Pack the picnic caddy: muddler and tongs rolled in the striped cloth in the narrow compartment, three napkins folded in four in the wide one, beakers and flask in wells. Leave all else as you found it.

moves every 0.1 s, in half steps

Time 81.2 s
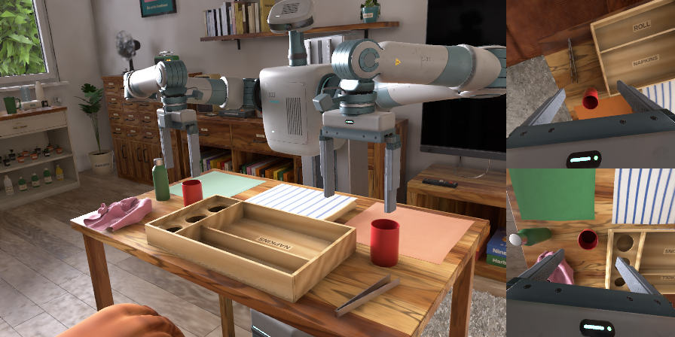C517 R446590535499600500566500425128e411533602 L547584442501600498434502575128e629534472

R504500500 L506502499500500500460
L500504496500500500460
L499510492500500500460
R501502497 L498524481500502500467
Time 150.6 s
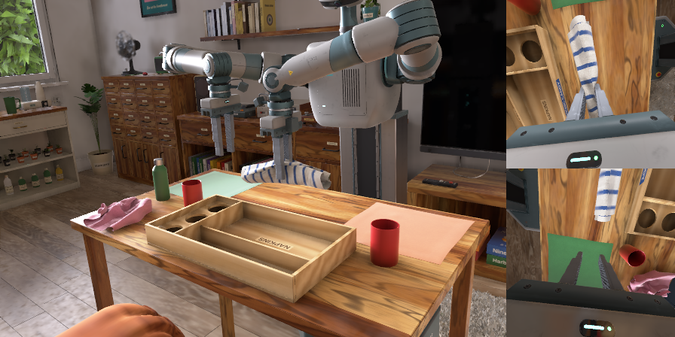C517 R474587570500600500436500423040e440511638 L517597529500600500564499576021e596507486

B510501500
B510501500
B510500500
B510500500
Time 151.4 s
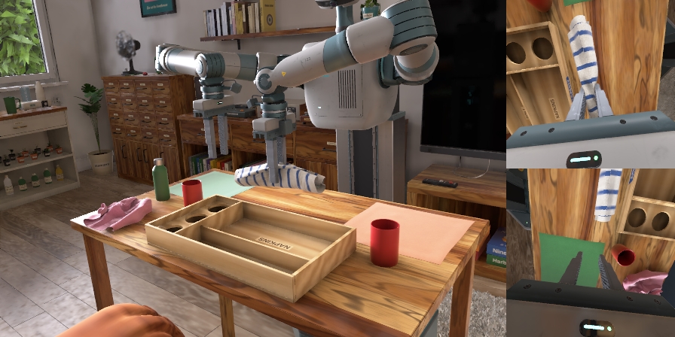C517 R469587563500600500436500423040e435511631 L512597522500600500564500576021e591507479

B507501500
B505500500
B503500500
hold
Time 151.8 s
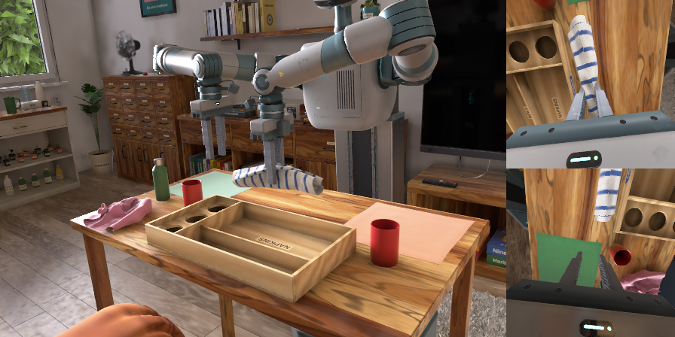C517 R468587561500600500436500423040e434511629 L510597521500600500564499576021e590507477

B501500500
B502500500
L502502496 B504500500
B505501500
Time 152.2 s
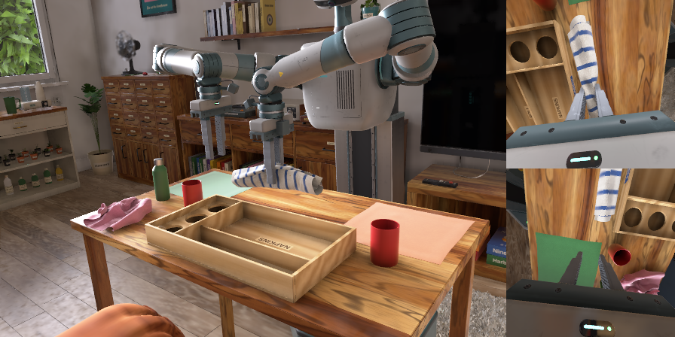C517 R467587561500600500436500423040e433511628 L510597520500600500564500576021e589507476

B506501500
B508501500
B509500500
B510500499
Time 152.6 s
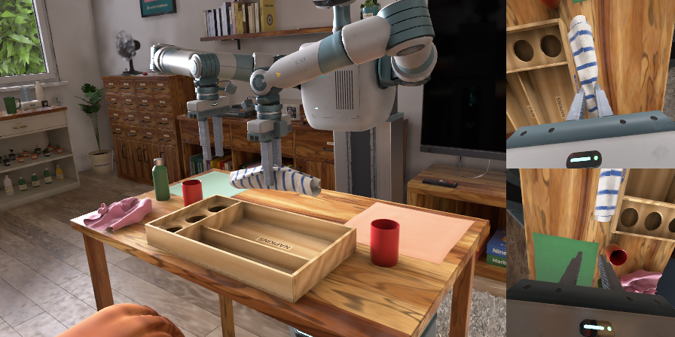C517 R466587558500600500436500423040e432511626 L508597517500600500564500576021e587507474

B510501499
B511501500
B511501500
B510501500
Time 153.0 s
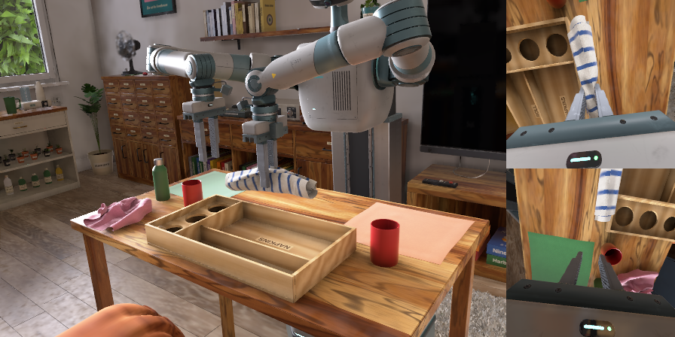C517 R463587554500600500436500423040e429511622 L505597514500600500565500576021e585507470

B509501500
B509501500
B508500500
B507500500
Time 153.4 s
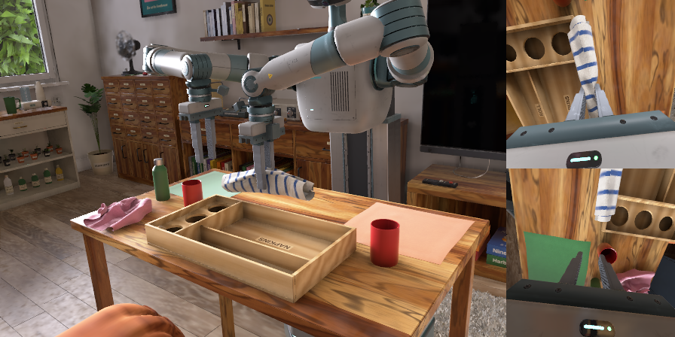C517 R461587551500600500436500423040e427511620 L503597511500600500565500576021e583507467

B505500500
hold
B501500500
B501500500
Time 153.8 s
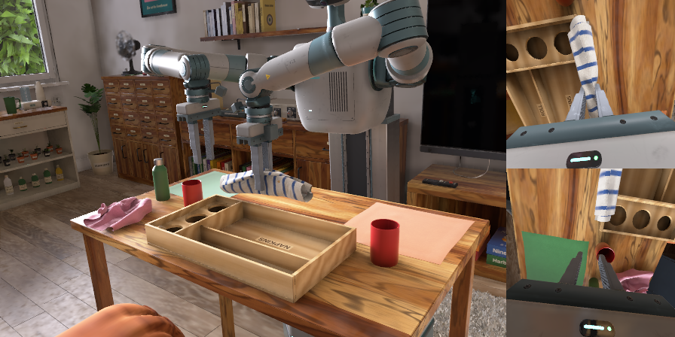C517 R460587550500600500436500423040e426511618 L502597510500600500565499576021e582507466

B503501500
B505501500
B508501500
B509500500
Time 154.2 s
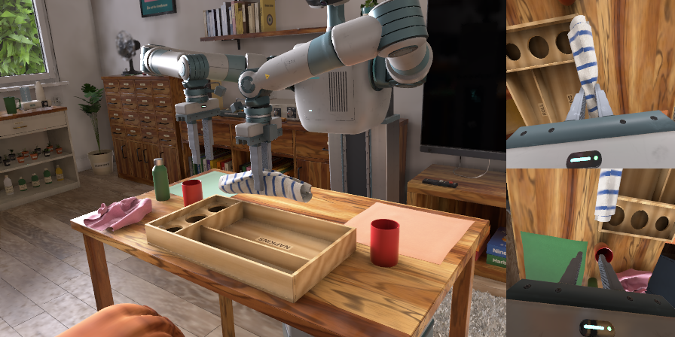C517 R459587549500600500436500423040e425511617 L501597508500600500565500576021e581507464

B510500500
B510501500
B510501500
B508501500
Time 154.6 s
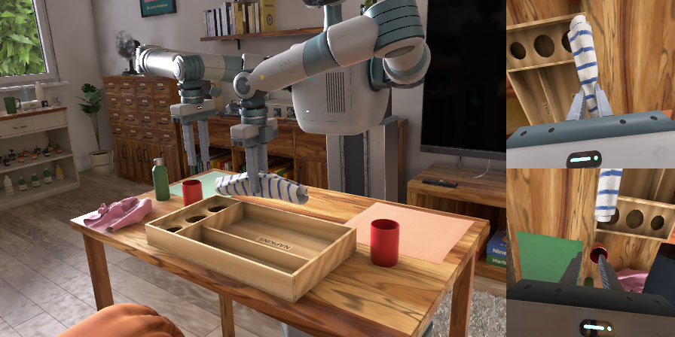C517 R456587545500600500436500423040e423511613 L499597505500600500565500576021e578507461

B507500500
B505500500
hold
hold
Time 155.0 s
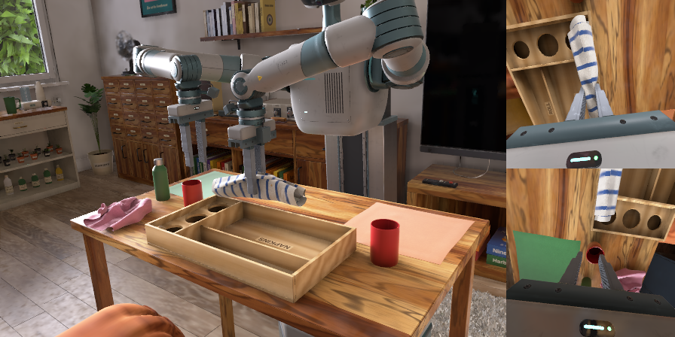C517 R455587544500600500436500423040e421511612 L497597503500600500565499576021e577507459

hold
R504500502 L505500503
hold
hold
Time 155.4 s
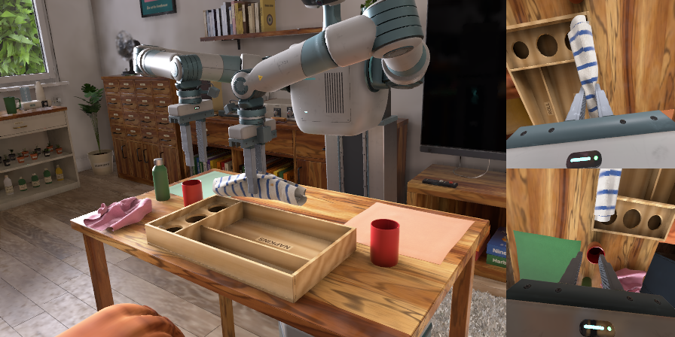C517 R455587544500600500436500423040e421511612 L498597504500600500565500576021e577507460

R504500499 L503500495
L503500487502500499500
L504500473503500497500
L502502459506502495500
